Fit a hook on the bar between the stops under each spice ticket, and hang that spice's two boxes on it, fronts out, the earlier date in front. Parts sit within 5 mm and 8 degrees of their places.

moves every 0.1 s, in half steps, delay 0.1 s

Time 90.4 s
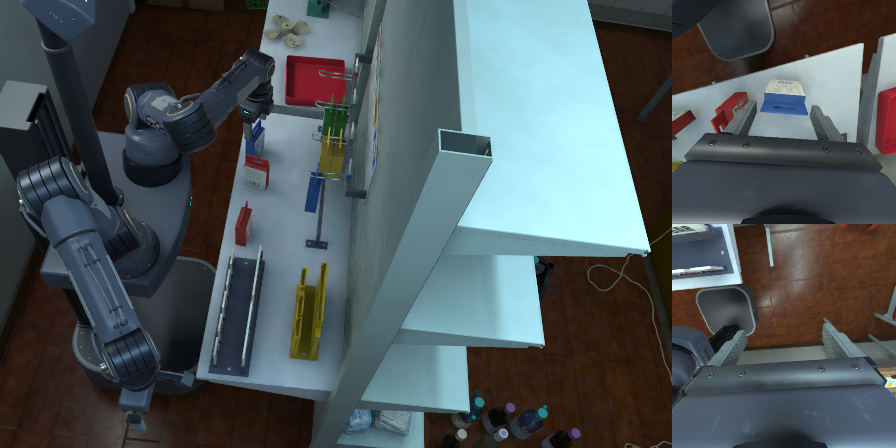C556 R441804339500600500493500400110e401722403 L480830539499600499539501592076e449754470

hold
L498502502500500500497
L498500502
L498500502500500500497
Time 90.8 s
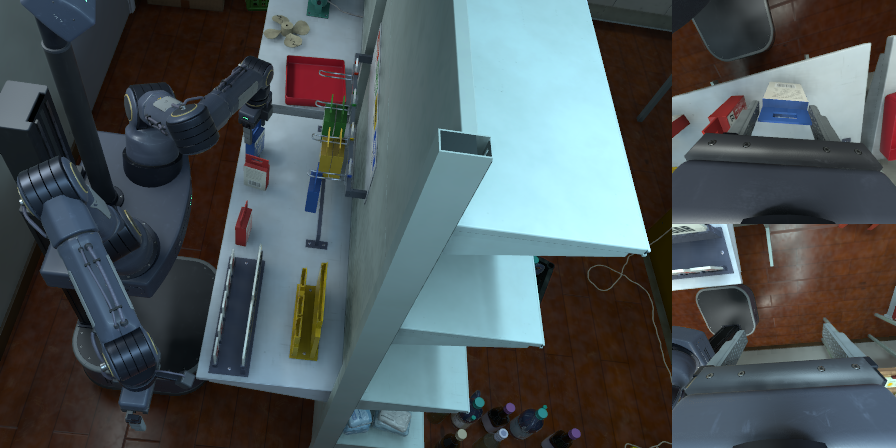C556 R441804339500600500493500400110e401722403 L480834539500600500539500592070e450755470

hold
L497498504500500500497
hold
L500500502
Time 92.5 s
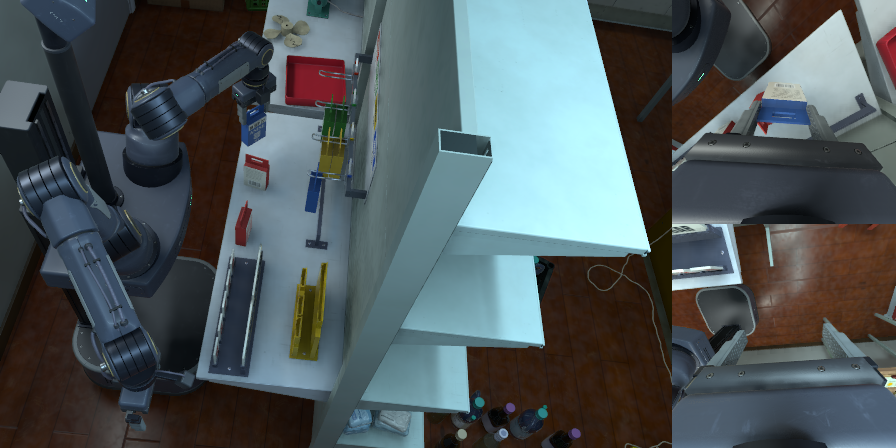C556 R441804339500600500493500400110e401722403 L479808532500600500578499563065e430744471

L507456438500584502500
L509468435500584500500
L513474429498586500500
L515482426498584500500
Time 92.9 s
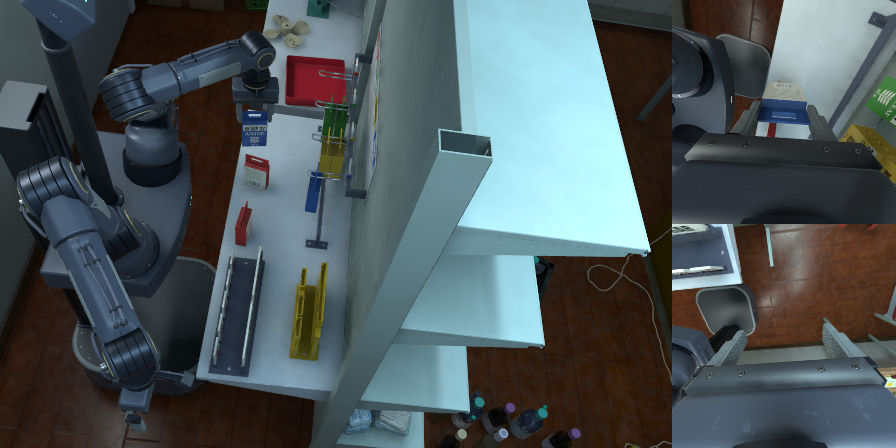C556 R441804339500600500493500400110e401722403 L480799519500600501600500505065e415737476

L518488424498584500500e474484525
L520490424500584500500e487486522
L526490424500584500500e499484524
L534492423498584500500e516484524
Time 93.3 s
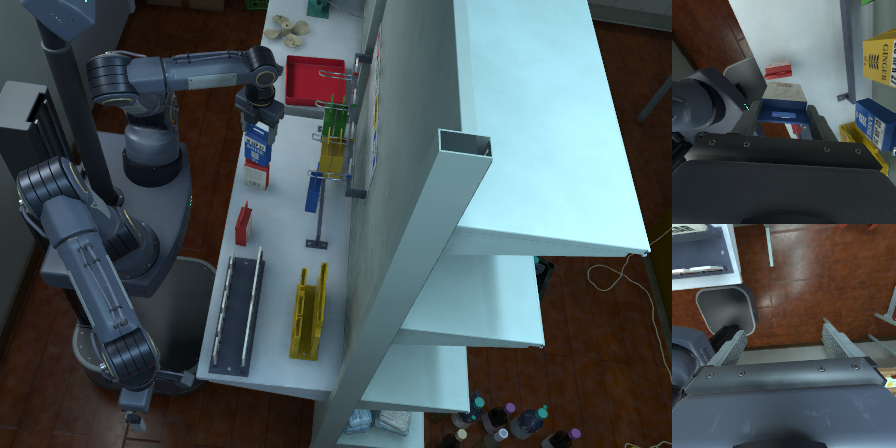C556 R441804339500600500493500400110e401723403 L484796502500600501583500444065e409733481

L540494425498582500500e531488519
L553496423498584500500e549492512
L562498429498582500500e562500505
L569500441498570500500
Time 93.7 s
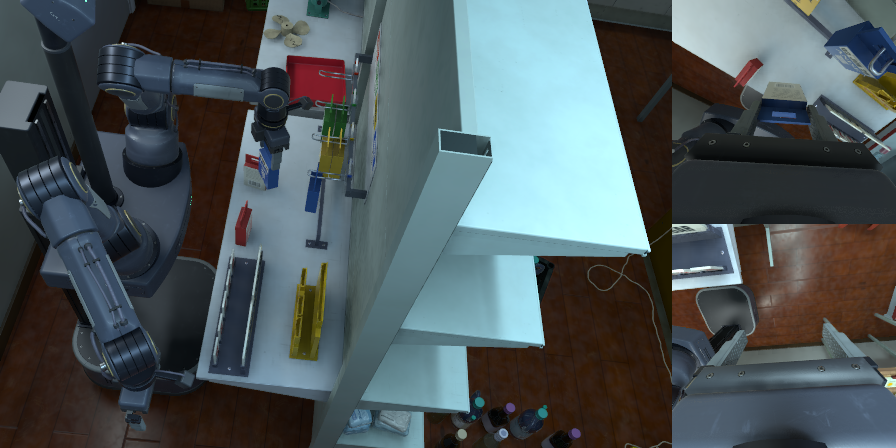C556 R441804339500600500493500400110e401723403 L493794485500600500535500406065e415731485

L569500455500552500500
L556500475500532500500
L537498491498512498500
L518498502498502498500
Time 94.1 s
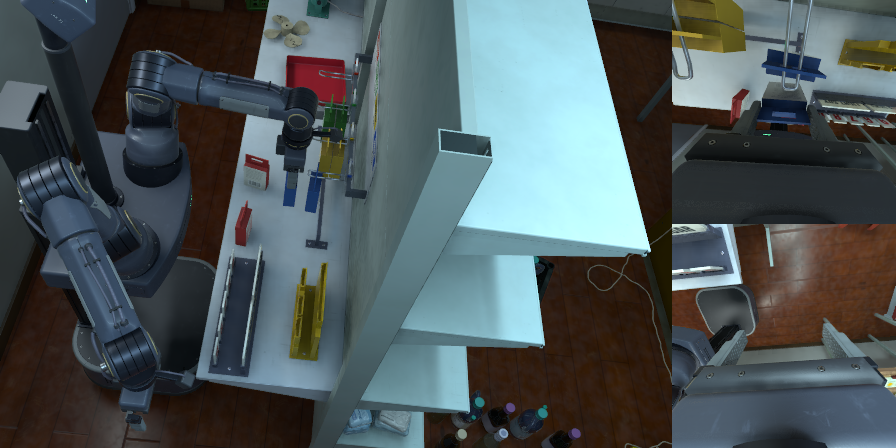C556 R442804339500600500493500400110e401723403 L507794474499600501494501400065e430733484

L505498503
hold
hold
L508498502
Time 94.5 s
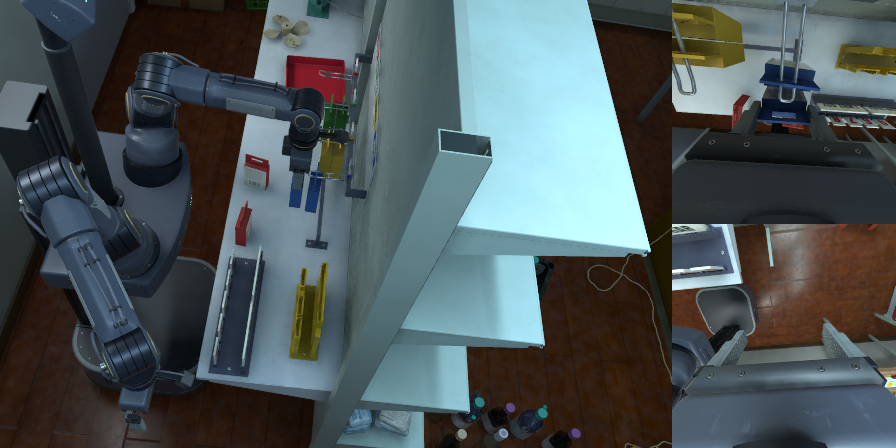C556 R441804339500600500493500400110e401723403 L510794474500600500493500400065e432734484

L518498502
L531500500
L539500500
L545504499
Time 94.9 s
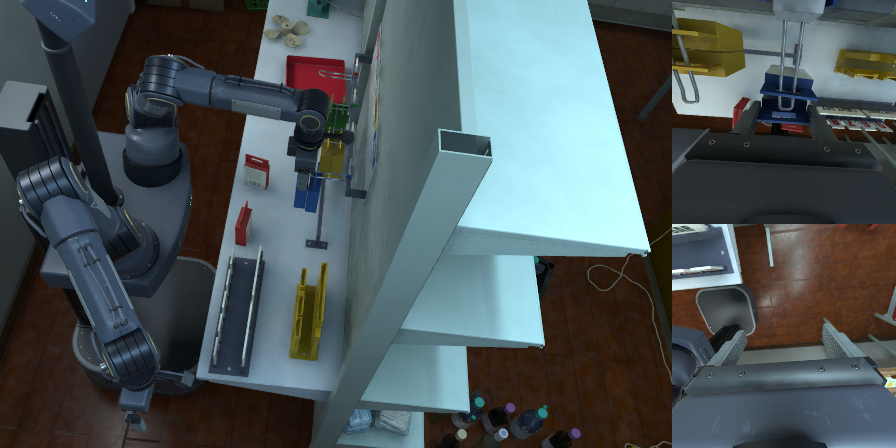C556 R441804339500600500493500400110e401723403 L514794474500600500493500400065e436735484

L547506499e550528494
L538506502e540524494
L524504501
L510500502
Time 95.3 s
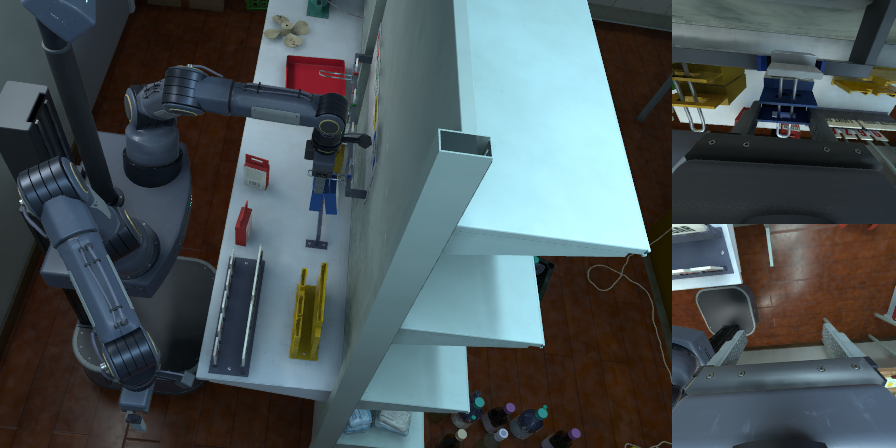C556 R441804339500600500493500400110e401723403 L523795473500600500493500400065e446740483

hold
hold
hold
hold
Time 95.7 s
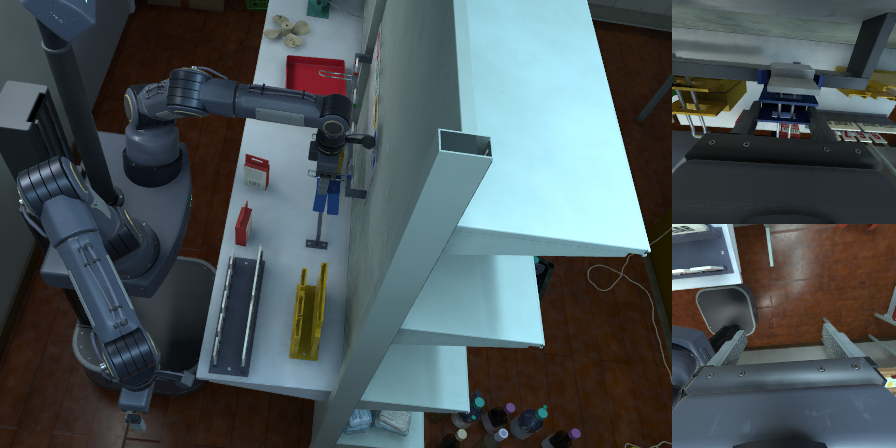C556 R441804339500600500493500400110e401723403 L525796473500600500493500400065e448741483

hold
L498498502500500500514
hold
hold
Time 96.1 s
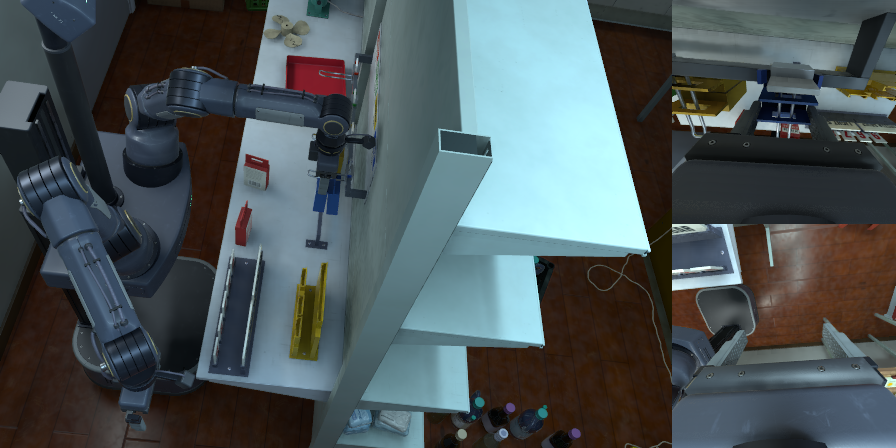C556 R441804339500600500493500400110e401723403 L525796473500600500493500400065e448741483

hold
hold
hold
L493498503
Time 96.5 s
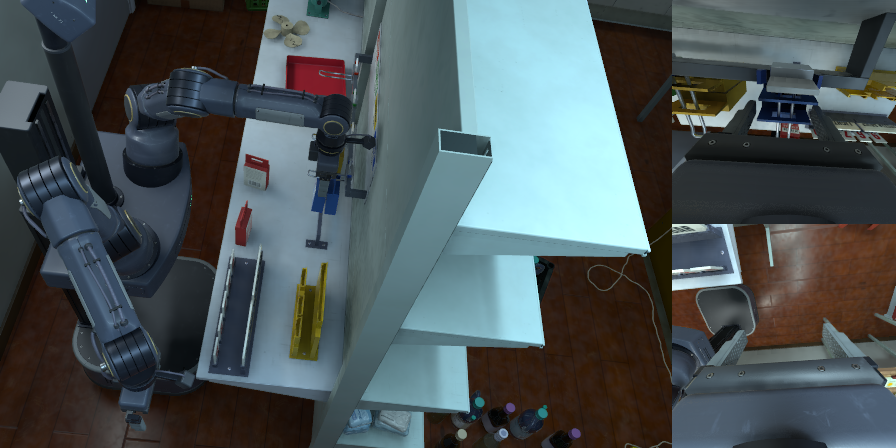C556 R441804339500600500493500400110e401723403 L525796473500600500493500400079e448741483

L483492503
L466482505500504500500
L444472505500512500500
L430472504498526500500
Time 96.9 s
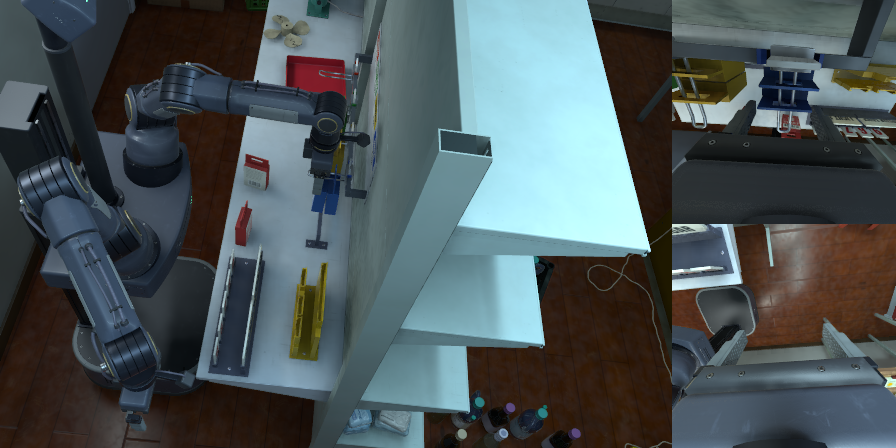C556 R441804339500600500493500400110e401723403 L522794473500600500492500400079e444739484

L424484503500550500500e430462520
L426498501500572500500e437466526
L435508497500582500500e448470534
L445514497500582500500e462474537
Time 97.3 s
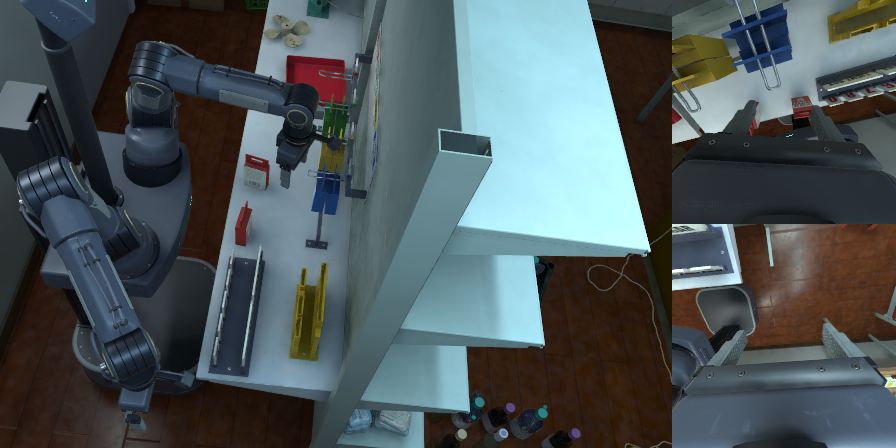C556 R441804339500600500493500400110e401722403 L507791473500600500458500409079e430731489

L454520497500584500500e472478537
L458524495500586500500e480480537
L464526497502584500500e487484534
L466528497500582500500e494486531
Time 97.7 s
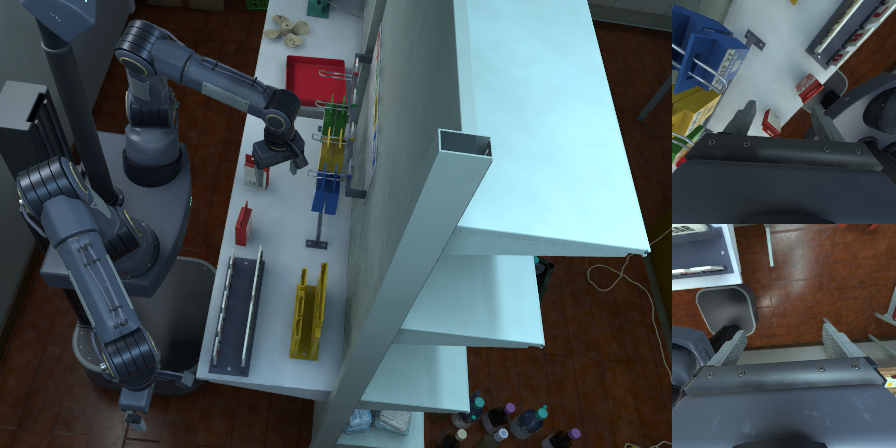C556 R441804339500600500493500400110e401723403 L496796472500600500409500458079e423725497

L470532496500584500500e497488532
L473532494500584500500e502490529
L475534495500584500500e505494526
L474534497500584500500e507494524
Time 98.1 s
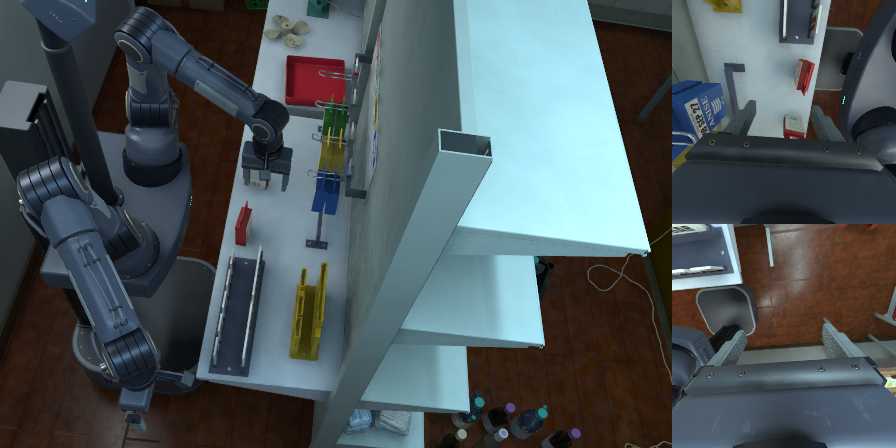C556 R441804339500600500493500400110e401722403 L491802470500600500401500511079e422723503

L474534497500582500500e510496522
L475534495500584500500e512496521
L476534495500582500500e513498517
L476534495498584500500e513498517
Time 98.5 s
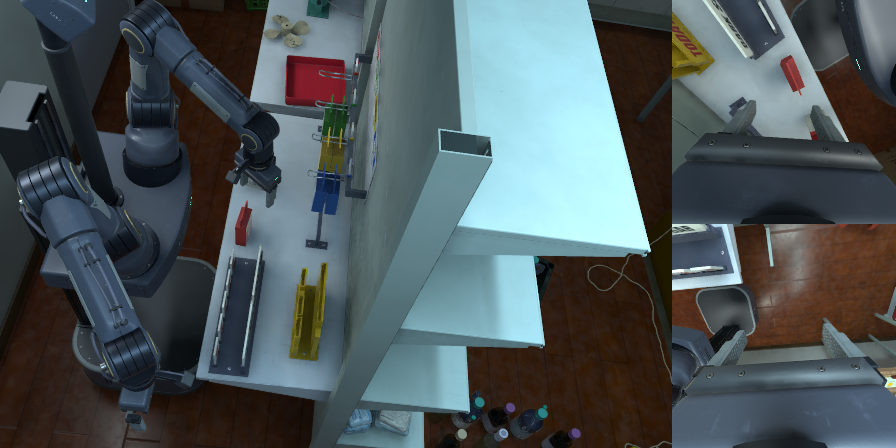C556 R441804339500600500493500400110e401723403 L485811469500600500431500573079e424722508

L476532495498582500500e513498515
L476534495500584500500e514500511
L476532495500578500500e514500509
L480528496500568500500e513502507
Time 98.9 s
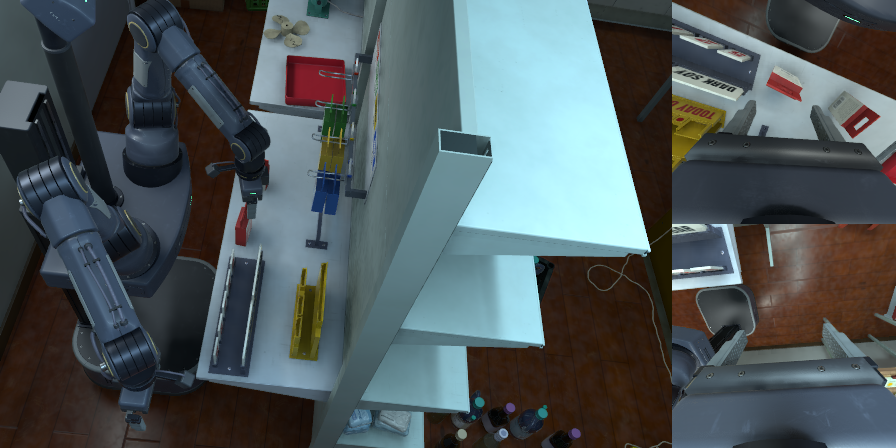C556 R441804339500600500493500400110e401723403 L480818467500600500486500599079e427722511

L486520499498550500500e509500506
L490512500500530500500e505500503
L494504501500512500500
L498500502
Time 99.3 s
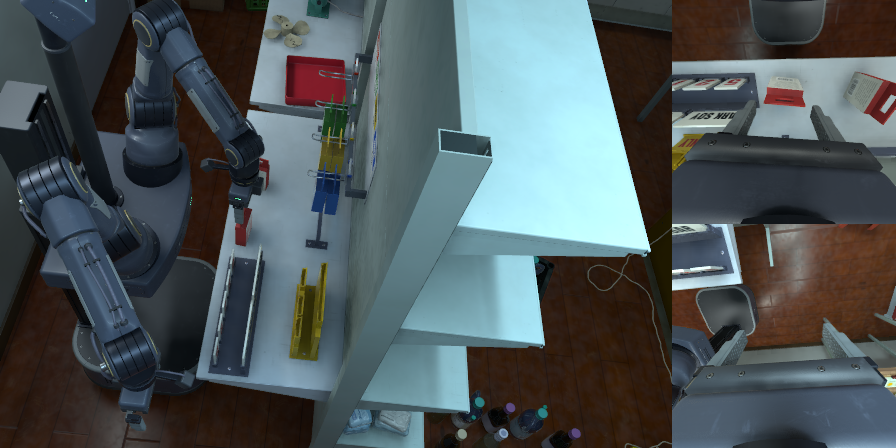C556 R441804339500600500493500400110e401723403 L477822466500600500518500598079e429722512

hold
hold
L498508502500500500497
L498520502500500500496
L497538504
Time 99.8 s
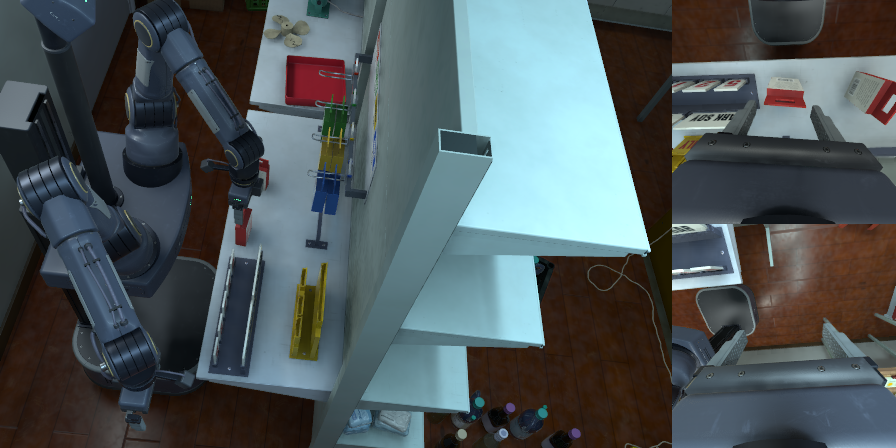C556 R441804339500600500493500400110e401723403 L477824466500600500518500598079e430722512

L497550504
L497544504
L498530502498498500497
L498512502
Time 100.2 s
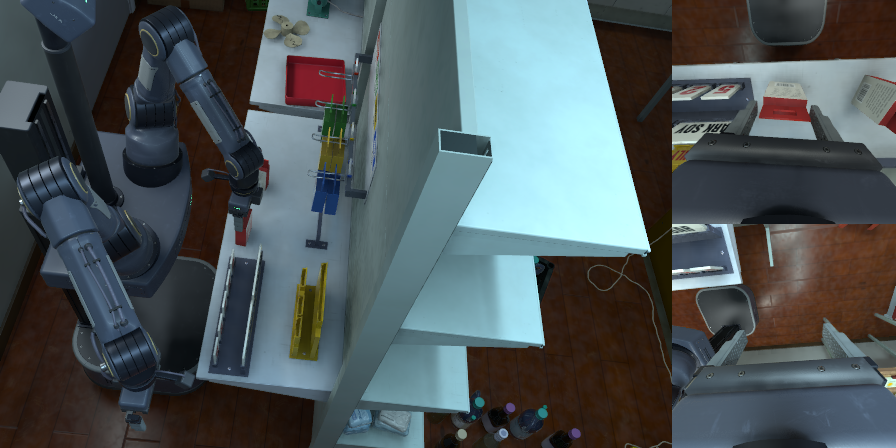C556 R441804339500600500493500400110e401723403 L477833467500600500518500598072e433724508

L497504504500500498497
hold
L498498502500500500497
hold
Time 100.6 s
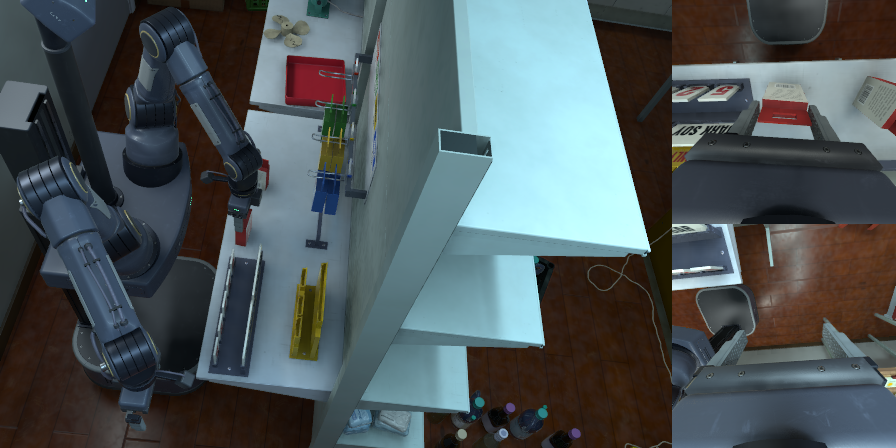C556 R441804339500600500493500400110e401723403 L477834467500600500518500598066e434724507

L500498502500500500497
hold
hold
L498488502
L498474502
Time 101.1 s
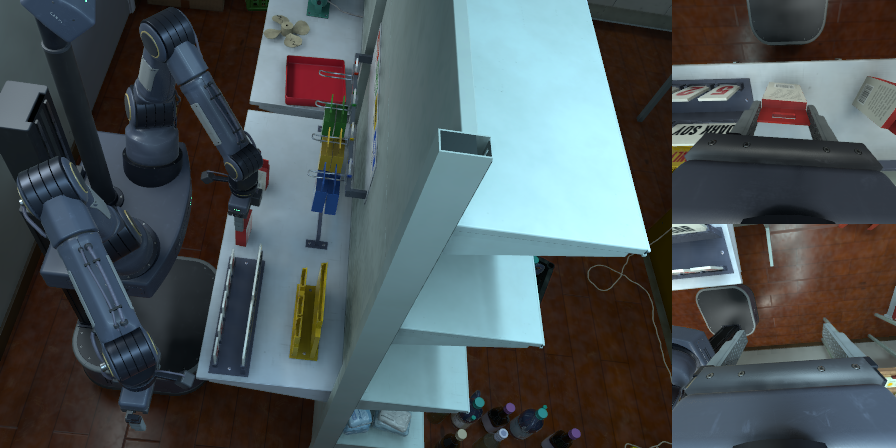C556 R441804339500600500493500400110e401723403 L477834467500600500518500598065e434724507

L500450508498492500500e477488524
L503430517498482500500e468484534
L505420536500460500500
L509422553500440500500
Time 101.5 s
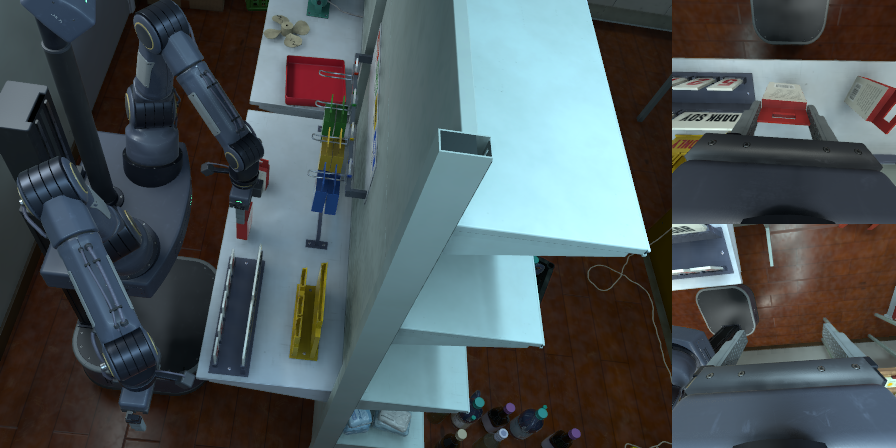C556 R441804339500600500493500400110e401722403 L478824468500600499511501599065e429722512

L513428566500424500500
L514436572500420500500
L516442579500418500500e472496545
L516450579500418502500
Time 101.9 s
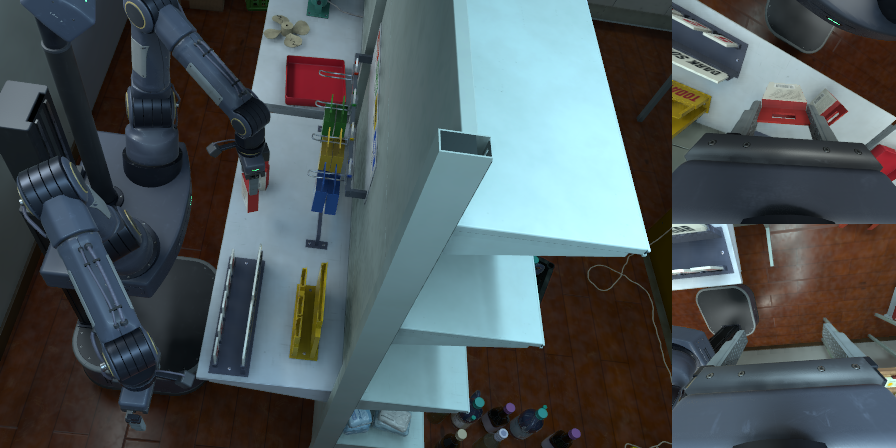C556 R441804339500600500494500400110e401722403 L481809481501600499461501592065e423719525

L516460583502418502500
L516468583502420500500
L515472587502418500500
L516478589500416500500e488502538
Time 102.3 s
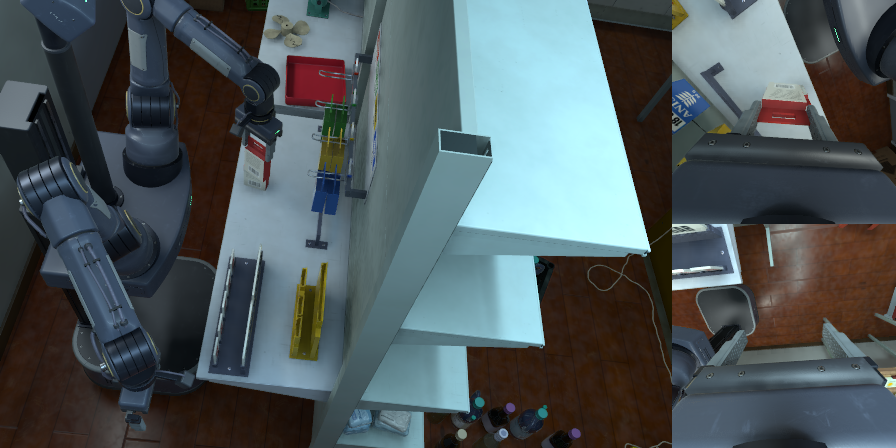C556 R441804339500600500493500400110e401723403 L484800498500600500416500554065e418719534

L516486591500418500500e489504532
L516492589502420500500
L518494591502420500500
L520496592500418500500
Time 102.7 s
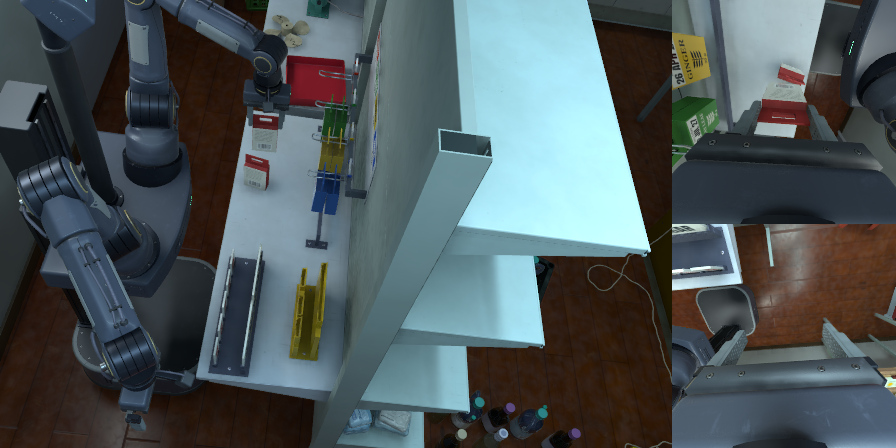C556 R441804339500600500493500400110e401723403 L488796517500600500400500495065e416720542

L522498590500420500500
L526498593502418500500e513496478
L531498588502418500500e526494452
L538496583500420500500e545496442
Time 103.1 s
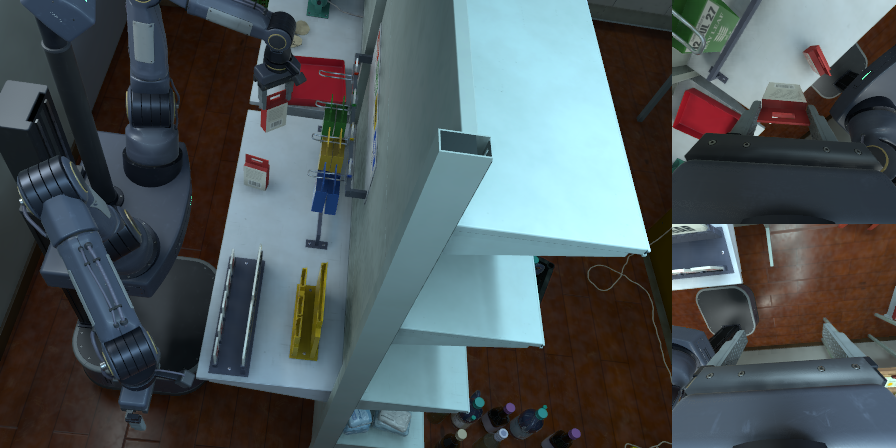C556 R441804339500600500493500400110e401723403 L493796537500600500422499438065e417720543

L550496584500420500500e568504436
L559496580500422500500e588512441
L565494560502436500500
L566494544502452498500
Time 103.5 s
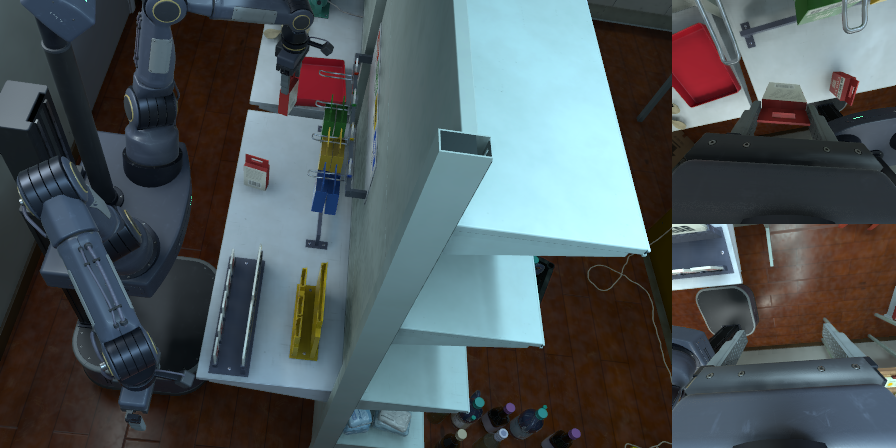C556 R441804339500600500493500400110e401723403 L504795554499600499470499405065e431721531

L552496523500474498500
L535496509500488498500
L516496501
hold
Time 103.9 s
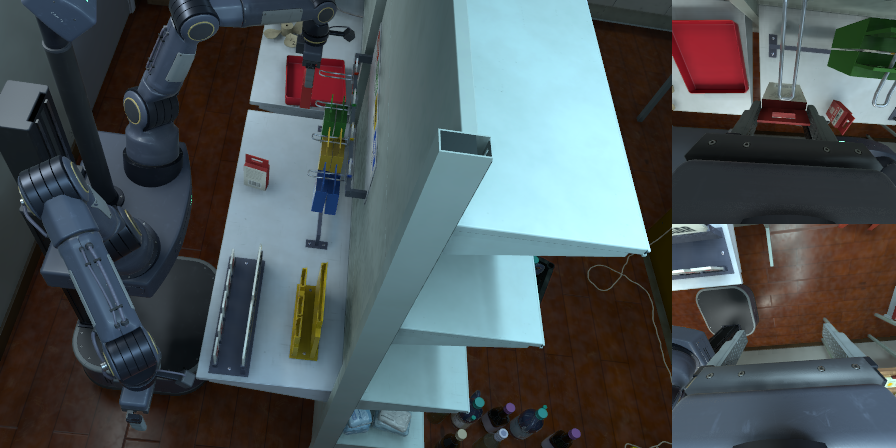C556 R442804339500600500494500400110e401723403 L515795560500600500494500400065e446725526

hold
hold
hold
L508498500
L518498500
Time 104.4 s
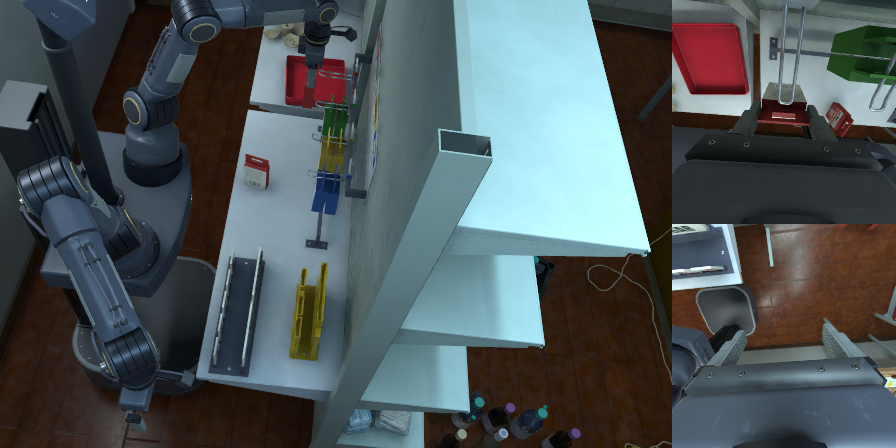C556 R441804339500600500493500400110e401722403 L516794560500600500494500400065e446726526

L531498498
L541500498
L551502498
L553504499
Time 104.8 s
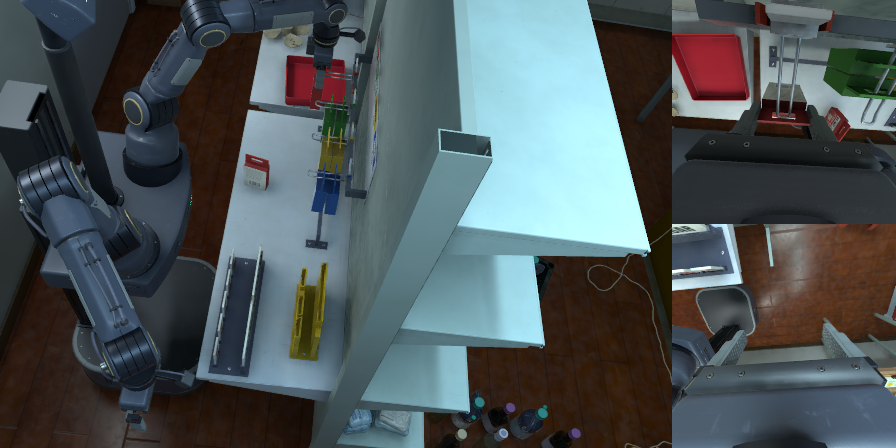C556 R441804339500600500493500400110e401723403 L523794559500600500493500400065e453729525

L555504499
L554504497e553540501
L542504496e541532500
L527502499e528522504
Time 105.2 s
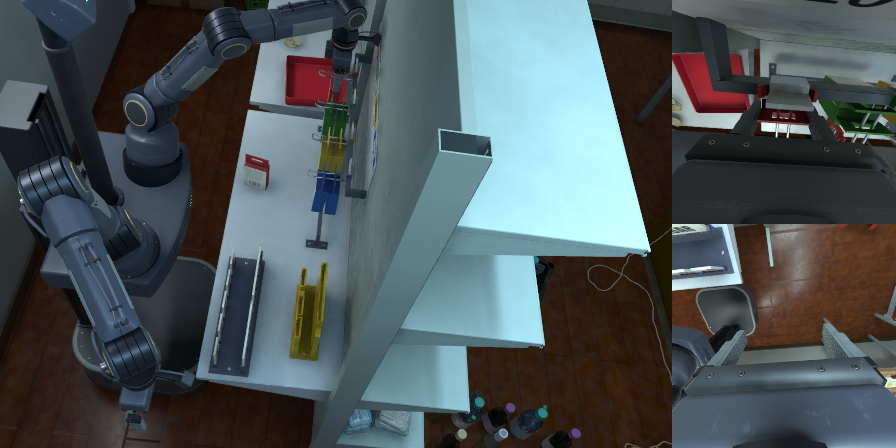C556 R441804339500600500493500400110e401723403 L535795559500600500493500400065e464736526

L512500500e514510503
Le504504501
hold
hold
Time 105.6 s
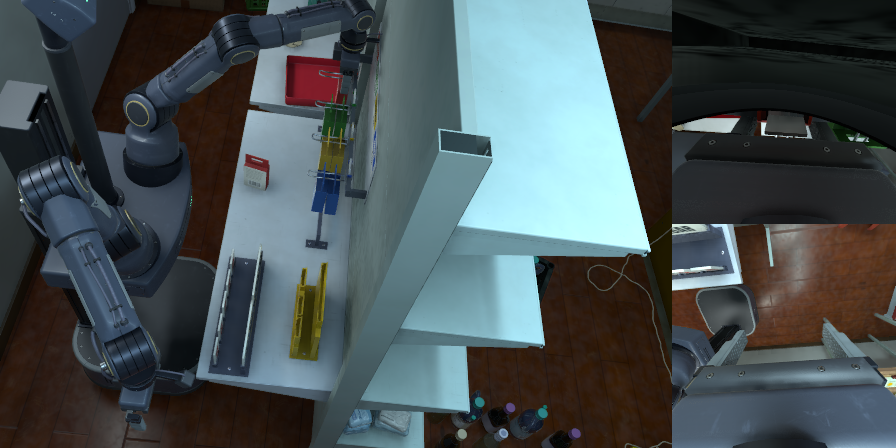C556 R441804339500600500493500400110e401723403 L539796558500600500493500400065e468739526

L498500502498500500515
hold
hold
hold
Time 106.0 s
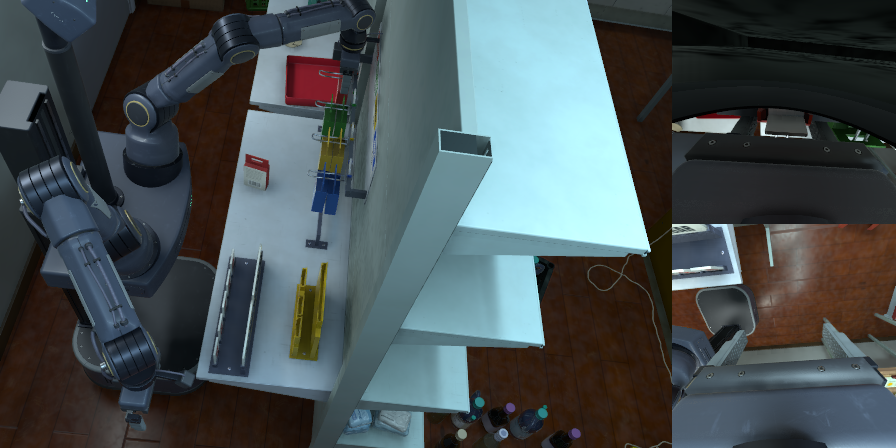C556 R441804339500600500493500400110e401723403 L539796558500600499493499400065e468739527

hold
hold
L496498501
L485492503
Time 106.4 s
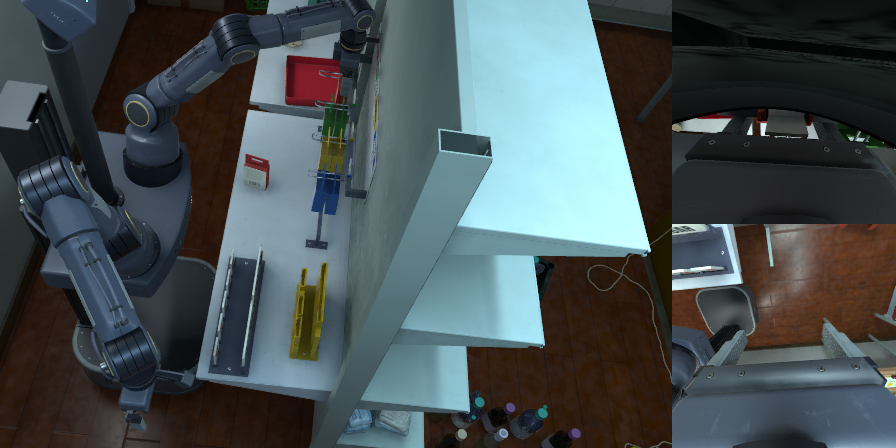C556 R441804339500600500493500400110e401723403 L539796558500600499493499400080e468739527

L471484504500502500500
L446476505500506500500
L419474506500512500500
L396486501500530498500e400440502
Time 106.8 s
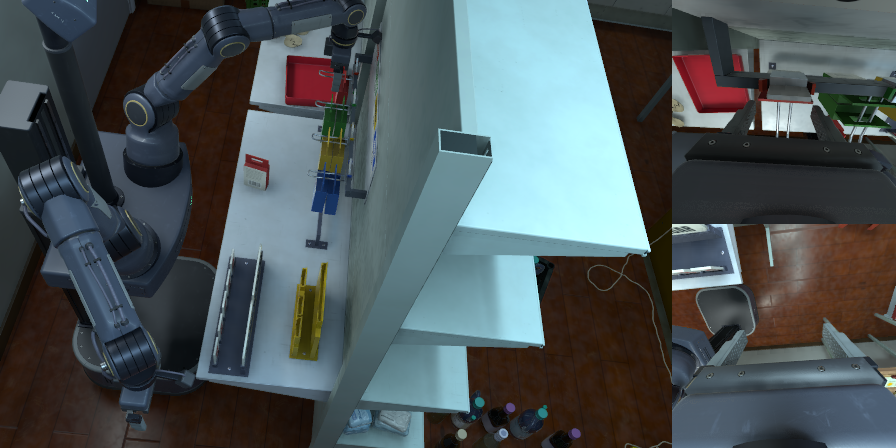C556 R442804339500600500493500400110e401723403 L533793559500600499491499400080e462735526

L384506490500550500500
L384528468500566500500
L398542448502576500500
L417552426502584500500
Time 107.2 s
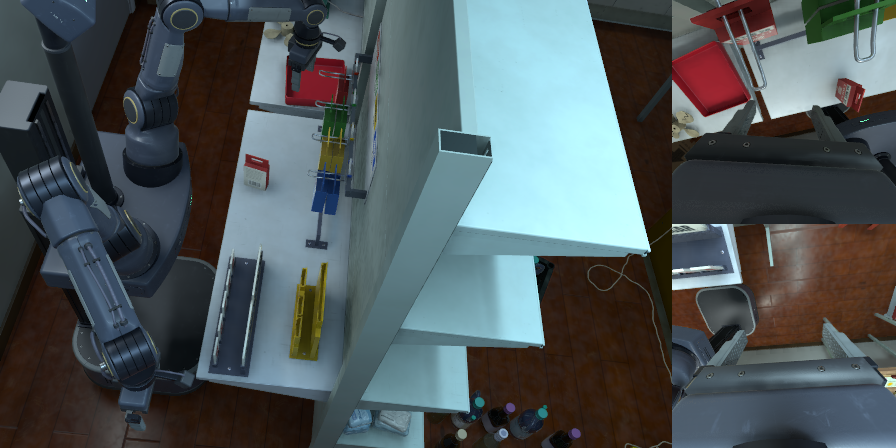C556 R441804339500600500493500400110e401723403 L507795554501600499453500412080e437722531

L432558413500586502500
L444558405500586502500e463498529
L450558404500584500500e482498510
L451558402500582500500e492498498
